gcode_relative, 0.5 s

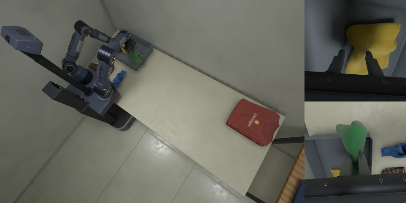R 499 -158 277, 9 1 -100, -100 -1 -9, 11. L 569 156 51, 35 1 -94, 94 1 35, 44. Base. Camera 5 -894 1341, 18 28 -94, 57 -81 -13

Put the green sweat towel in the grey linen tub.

T1 G91 G1 X0.0 Y0.0 Z0.0 A0.0 B0.0 C0.0 S8.1
T2 G91 G1 X6.8 Y6.1 Z67.5 A-0.5 B15.1 C-0.1 S44.1
